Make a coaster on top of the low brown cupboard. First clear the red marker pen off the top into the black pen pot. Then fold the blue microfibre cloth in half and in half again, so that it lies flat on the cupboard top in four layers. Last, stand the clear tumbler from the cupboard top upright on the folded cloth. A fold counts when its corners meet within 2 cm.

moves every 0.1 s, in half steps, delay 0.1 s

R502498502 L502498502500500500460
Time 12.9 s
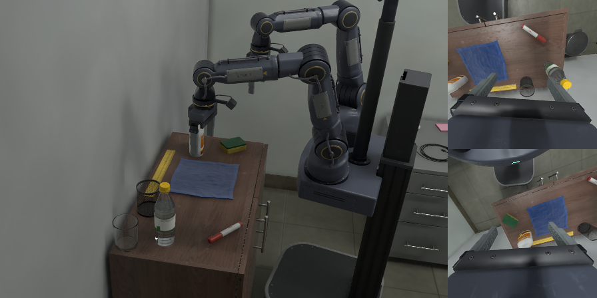C530 R537689695500600500462500408110e612626720 L490701610500600500462500408110e568631611

L504504499500496500460
L507514493500492498460
L510528484501484496500
L513544478501476494460
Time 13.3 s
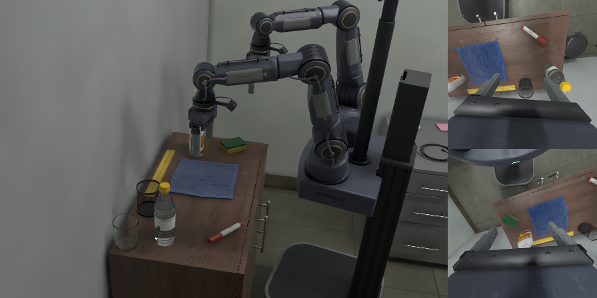C530 R537688695500600500462500408110e611626720 L491705609502600501468501405080e567631611

L516554473501470494466
L516560471501466492500
L517562469501464492500
L515562469501466492500
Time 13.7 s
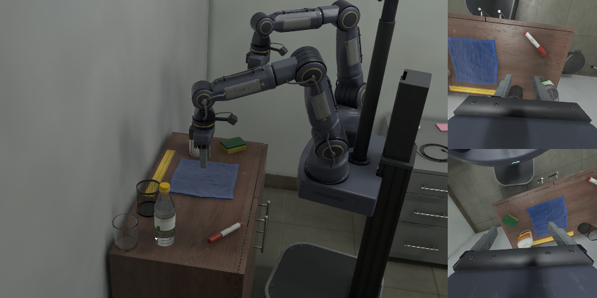C530 R537688695500600500462500408110e611626720 L494719601508600503495503400046e563633610

L517562469501466492500
L515562469501466492500
L515560469501466494500
L516560471501466494500
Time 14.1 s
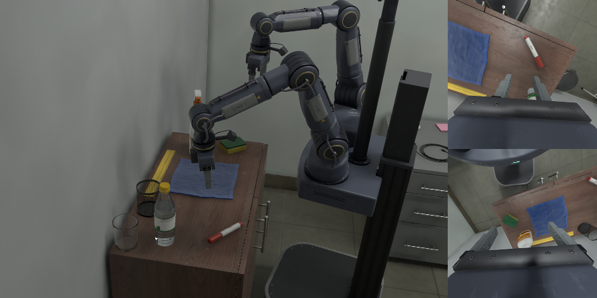C530 R537688695500600500462500408110e611626720 L497732595513599506518504402046e557637608

L518560471501466492500
L516562471501466492500
L515560469501466492500
L515560469501466492500
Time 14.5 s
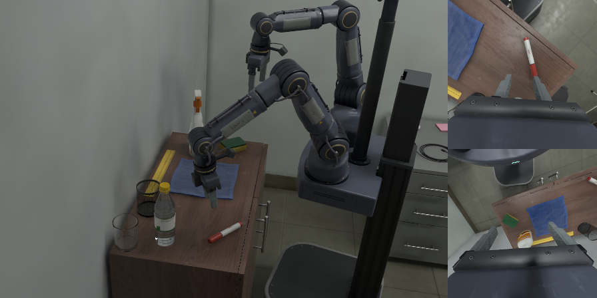C530 R537688695500600500462500408110e611626720 L500745589517598511543503410046e550643606

L516560471501468492500
L512556474501470494500
L511546478501474496500
L510532484501482496500
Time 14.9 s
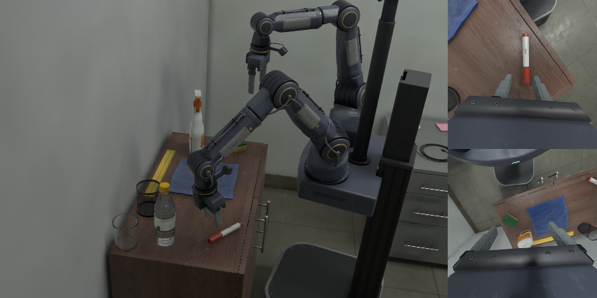C530 R537688695500600500462500408110e611626720 L502758583519597516562501422046e544650602

L507514491500490498500
R504500501
L502498502
hold
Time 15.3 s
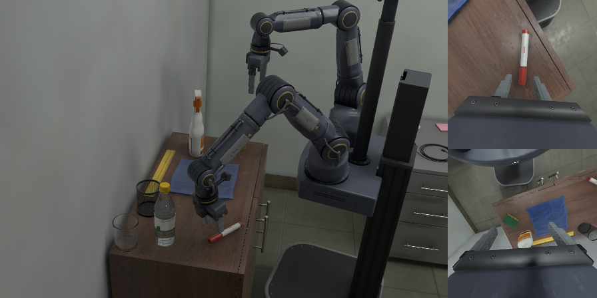C530 R537689695500600500462500408110e612626720 L503760582520597517566500425046e543652601

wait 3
L504496501
hold
L502496502
hold
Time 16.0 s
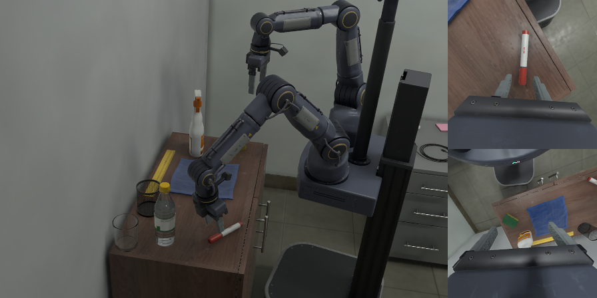C530 R537689695500600500462500408110e612626720 L503760582520597517565500424046e543651601

hold
L502506500
L504518499500498500500
L504530497
L503540495500498500500
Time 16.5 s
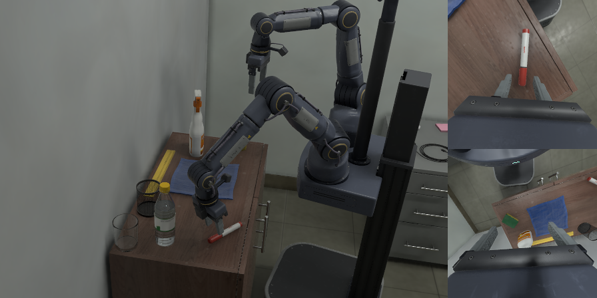C530 R537689695500600500462500408110e612626720 L503764582520597517566500425046e541653601

L502538498500498502500
L504532499
L504520499
L502510502
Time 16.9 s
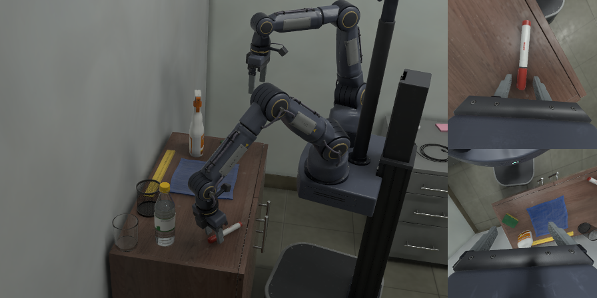C530 R537689695500600500462500408110e612626720 L503771581519597518567500426046e539657599

hold
hold
L502498500500500500460
L502498500500500500460
L502498500500500500460
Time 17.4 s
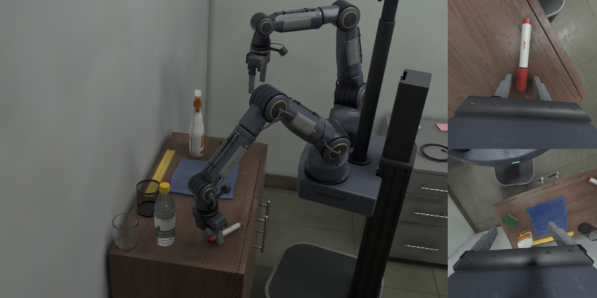C530 R537689695500600500462500408110e612626720 L503772581519597518567500426046e538658599

hold
L502498502500500500467
hold
hold
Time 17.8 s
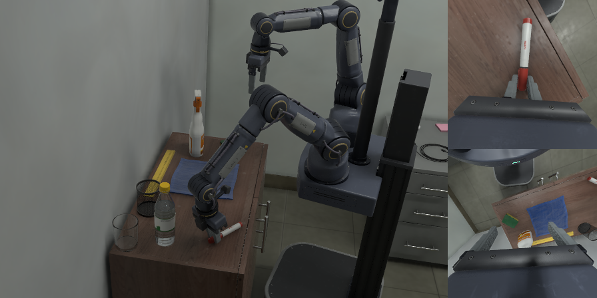C530 R537689695500600500462500408110e612626720 L503772581519597518567500426019e538658599

hold
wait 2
L502488502
L502474500498500502500
L500452500493502509500
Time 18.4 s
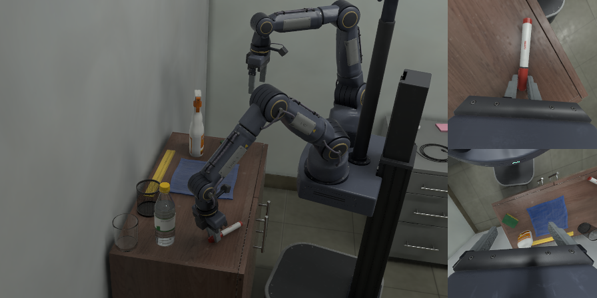C530 R537689695500600500462500408110e612626720 L503769581519597517567500426019e539656599

L498432500490504516500
L491420507485506523500
L482418517482508527500
L471420533480508529500
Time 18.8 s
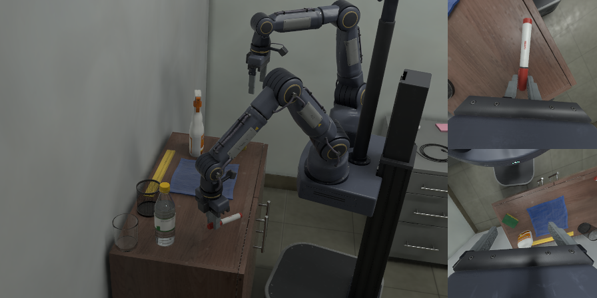C530 R537689695500600500462500408110e612626720 L500751583501600504563503422019e551642605

L462428544480508529500
L455432551481510531500
L451434552481510531500
L441440548481510531500
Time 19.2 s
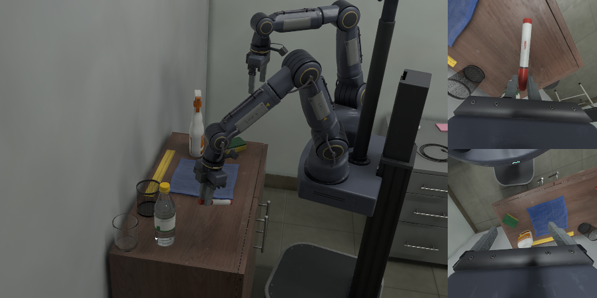C530 R537689695500600500462500408110e611626720 L491739592481598492557505418019e563633611

L428448546481510531500
L421458539481508531500
L415458538481508533500
L415460538481510531500
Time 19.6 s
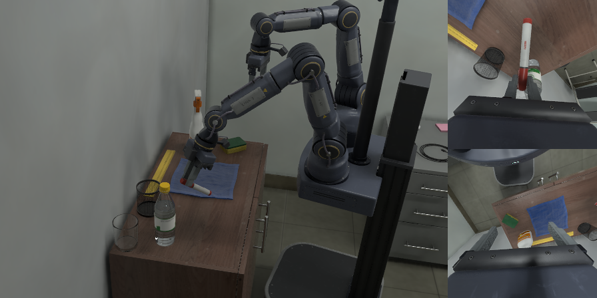C530 R537689695500600500462500408110e611626720 L471728602455587480549505413019e563632617

L413460538479510532500
L413458538479510534500
L415458538481508533500
L419460537481508531500e462514581
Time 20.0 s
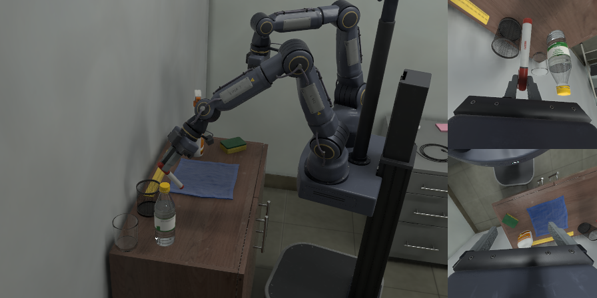C530 R537689695500600500462500408110e611626720 L452720610435570472542503409019e556633629

L424462534482508529500e464520591
L443468527487506522500
L466476517490504514500
L485486506495502507500
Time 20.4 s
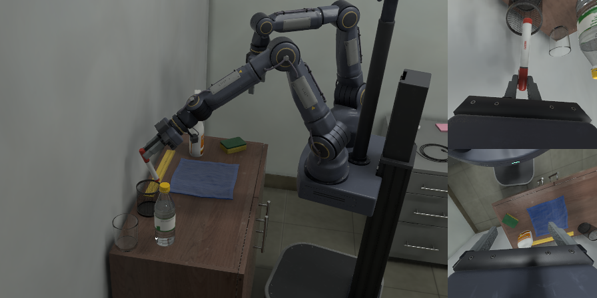C530 R537689695500600500462500408110e612626720 L442715615425558469538500408019e550636645

hold
L502498500500500502500
hold
hold
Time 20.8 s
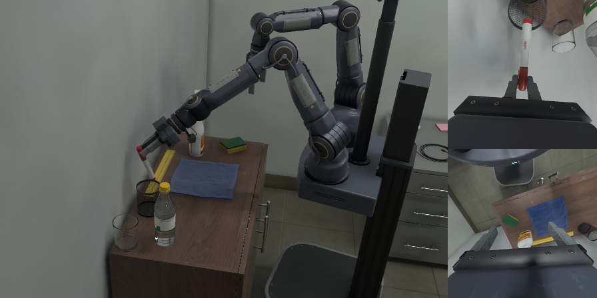C530 R537689695500600500462500408110e612626720 L441714615424557469538500407019e549637647

hold
Le498502512
Le497506523
hold
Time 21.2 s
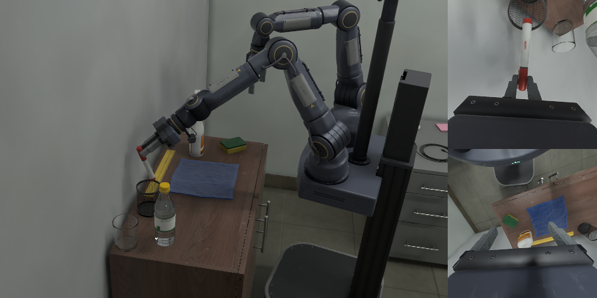C530 R537689695500600500462500408110e612626720 L441714615424557469538500407019e549638650

Le497506519
hold
Le497506519
hold
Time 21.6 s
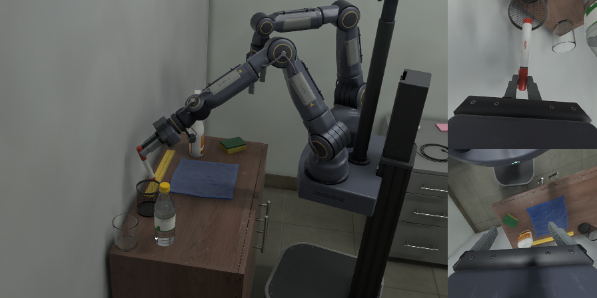C530 R537689695500600500462500408110e612626720 L441714615424557469538500407019e549638653

hold
Le498504512
hold
L502508502
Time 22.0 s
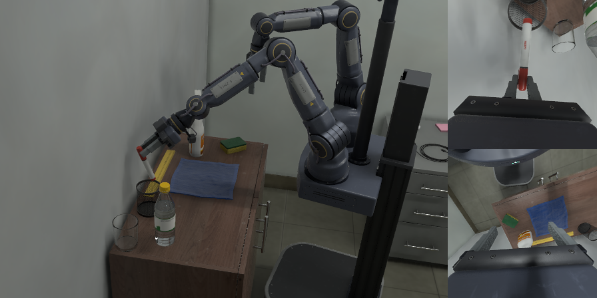C530 R537689695500600500462500408110e612626720 L441714615424557469538500407019e549639655

L504524501
L504548501
L502572500
L502586500
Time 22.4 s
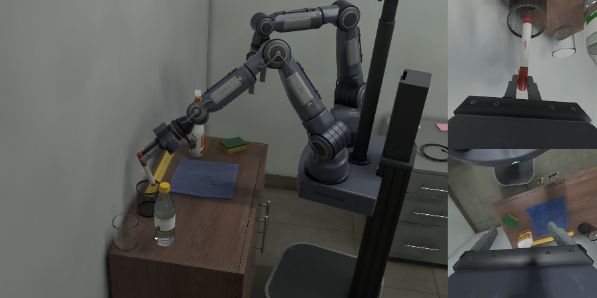C530 R537689695500600500462500408110e612626720 L441727615424557469538500407019e543645659

L502586502
L504572501
L504554499
L502532502e484522504
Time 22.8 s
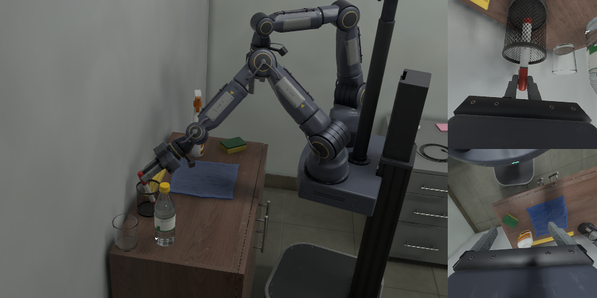C530 R537689695500600500462500408110e612626720 L441742615424557469538500407019e535655665

L502516502500500500517
L502504502
hold
L502498502
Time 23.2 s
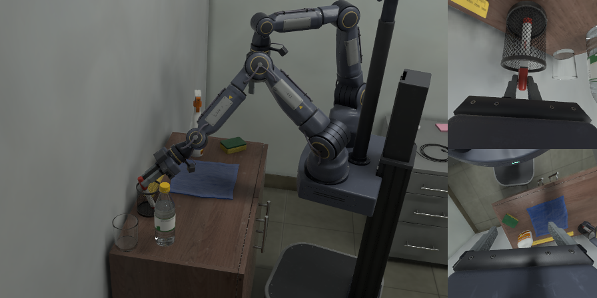C530 R537689695500600500462500408110e612626720 L441743615424557469538500407036e534657665

hold
hold
R500510500500498500460 L509484503
R498524498500498500460 L515472506
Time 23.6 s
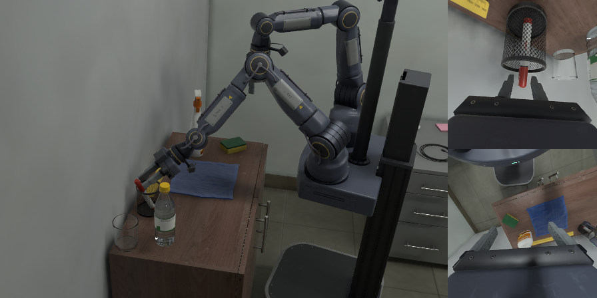C530 R536690695500600500462500407110e611626720 L442742616424557469538500407036e535656665

R493546497500496500460 L528460510499502496500
R489564496500494500500 L543460516501504492494
R485576494500492500500 L565478524501508484500
R485580492498492502460 L582504532504512473500
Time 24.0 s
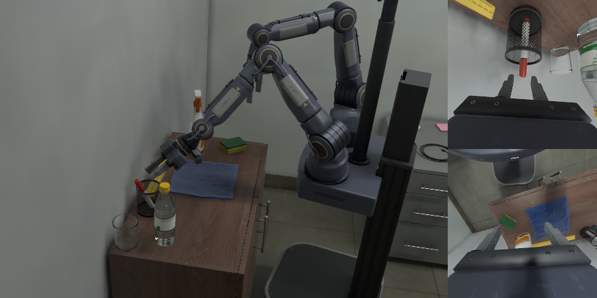C530 R533705694501600500467500406073e607628717 L452736619428564473534497406030e544645662

R485580492498492502460 L588520535505516469500
R485582492500492500464 L597528536505516465500
R485580492500490500500 L599534537505516465500
R483580495500490502500 L601534539505518465500
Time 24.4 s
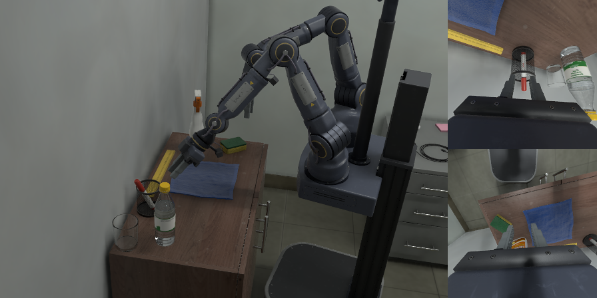C530 R529722692500600500473500404030e599632714 L472743627444581483521494402030e553635649

R485580494500492502500 L601534537504518463500
R485580494500492500500 L601532537504518463500
R483580493498492500500e456532477 L603532537504518463500
R483580493498492502500 L603532537505516465500
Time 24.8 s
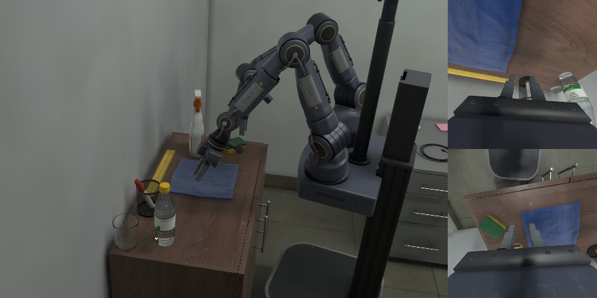C530 R525740690500600500479500402030e590638710 L494750635466594492506494400030e559631638

R485578492500492502500 L601532535505516465500
R487578494500492500500 L598534533505516465500
R489576496500492500500 L584540529505516465500
R491572497500492502500 L564546522505516467500
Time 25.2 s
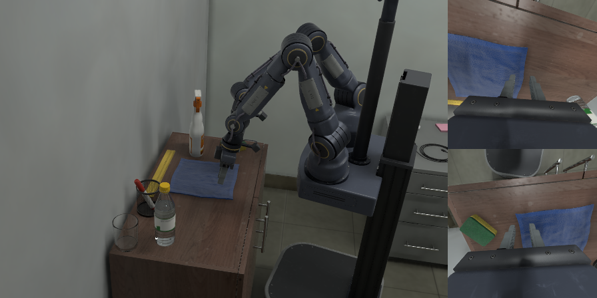C530 R522757689500600500485500401030e580647706 L512758641489599498492497400030e558631633

R496554499498494502500 L538544512504512475500
R500534500498496500500 L519532505503506483500
R502514502 L509516503
R504504501
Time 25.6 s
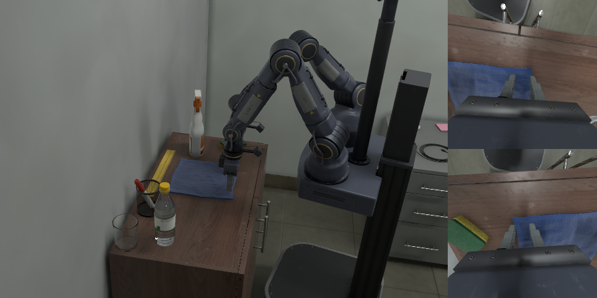C530 R521764689500600500488500401030e576651705 L516764642500600500488500401030e550636633

hold
hold
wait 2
R502496502
hold
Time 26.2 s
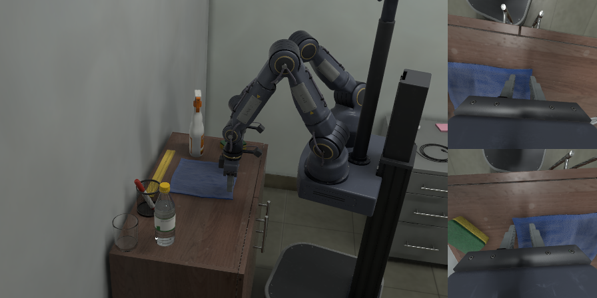C530 R522764689500600500488500401030e576651705 L516764642500600500488500401030e550636633

hold
hold
R502504502 L502506502
R502512502 L502514502500502500500
R502524502 L500522500
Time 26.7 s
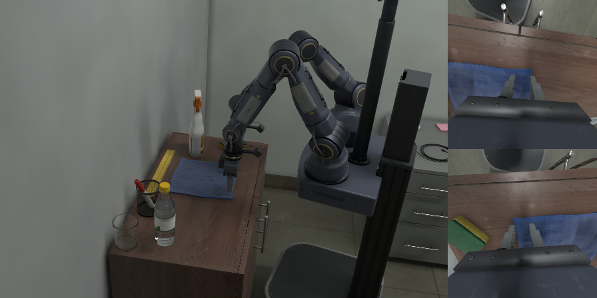C530 R522765689500600500488500401030e576652705 L516766643500600500488500401030e549636633

R500530502 L500528500
R500530502 L502528500
R502524500 L502522502
R502514500 L502514502
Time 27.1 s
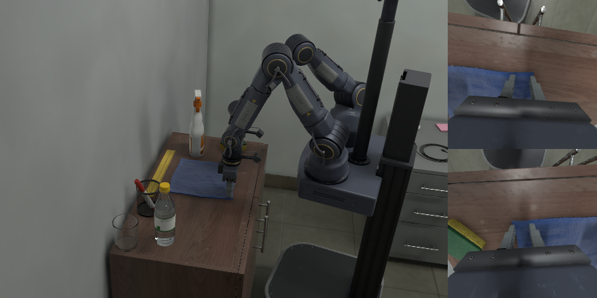C530 R521772689500600500488500401030e573655704 L516772642500600500487500401030e544640635

R502508502500500502488 L502508502500500500488
R502504500 L503504504
R502502498500500500490 L503504504500500500490
R501502496 L503504508
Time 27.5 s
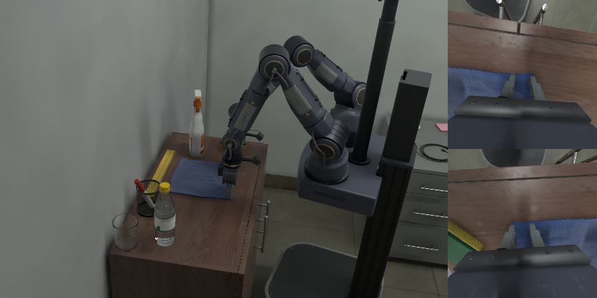C530 R521772689499600500488500401030e573656704 L516772643500600500487500401019e543641635

R501504494 L503504506498500500491
R503502493502500500490 L503504508498500500491
R503502493500500500490 L504504510500500500490
R501502496500500500490 L505504505500500500492
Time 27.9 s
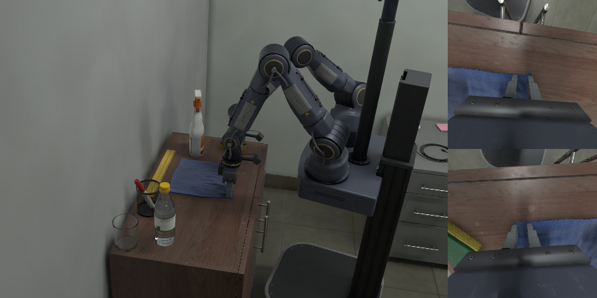C530 R521772687500600500487500401020e573656703 L516772644499600500487500401009e543641637

R502502498 L504504501500500498495
L504504501500500498495
R504502501500500500495
R505502503500500500495
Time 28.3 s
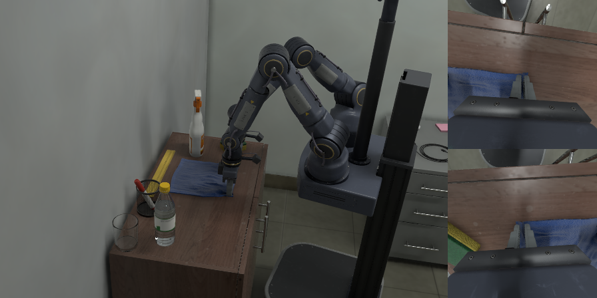C530 R521772687499600500487500401010e573656703 L516772644500600500487500401004e543641637

R504502501500500500495
R503502504 L504504499500500500490
hold
hold
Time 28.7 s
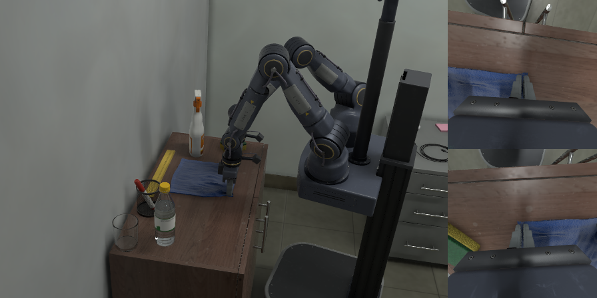C530 R521772687499600499487499401004e573656703 L516772645500600500487500401004e543641636

R503492504502500500490 L504494499
R503478504 L504480499
R502454502500498500500 L506454497500498500500
R502430502500496500500 L506430497500496500500
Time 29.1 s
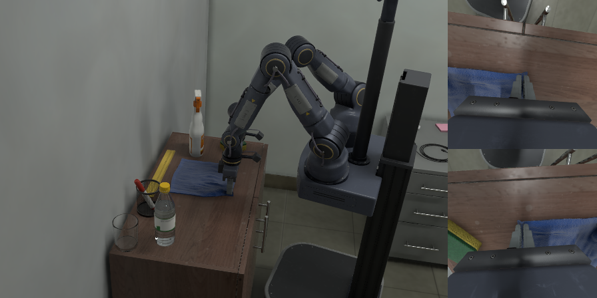C530 R521766687500600499488499401003e575653703 L516766644500600500488500401004e547638635

R502408502502494500500 L509410495498494500500
R500398500502494500500 L509400493498492500500
R500394500500492500500 L511394492498492500500
R500396500500492500500 L511394490500492500500
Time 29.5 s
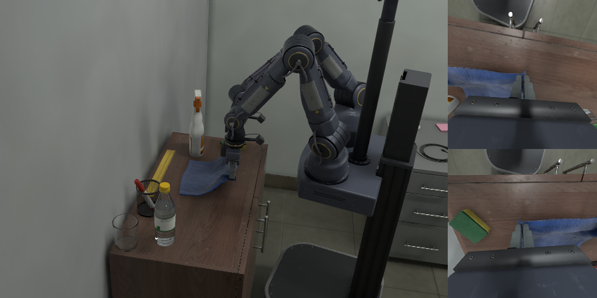C530 R521745686499600499493499400003e583644707 L518745643499600500493500400004e565629627

R498392500502492500500 L511392490500492498500
R498394500502492500500 L511394490498492498500
R494406501502492500500 L507406491498492500500
R488426502502494500500 L499424492498492500500
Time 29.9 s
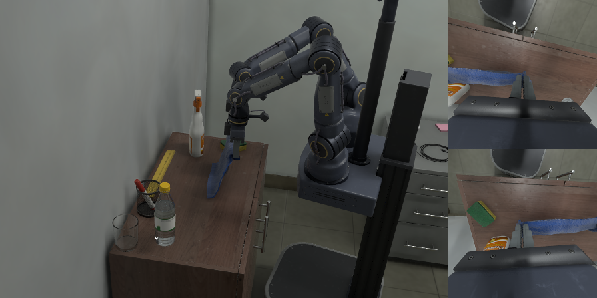C530 R520724685499600500499500400003e589638711 L519724642499600501498501400004e580626614

R472466502502496500500 L479466493
R454512505 L459512494498496500500
R438548506501498504500e449546482 L441546495498496502500
R428566505501498508500e444556480 L430564495499498506500
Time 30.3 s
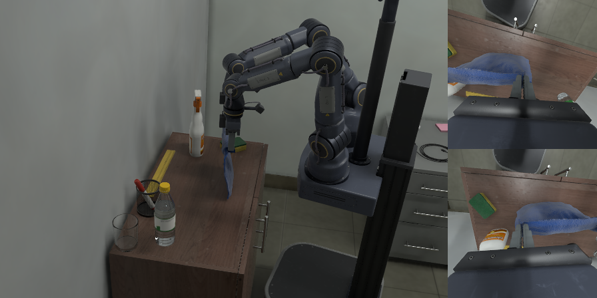C530 R511726685499600500500500400003e582644709 L511726641499600500500500400004e575627619

R422572506502500510500e443562483 L424570496498500510500
R420570506500500512500 L420568496498500514500
R418568507500500514500 L418568497498498514500
R420568504500500516500 L420568494498498514500
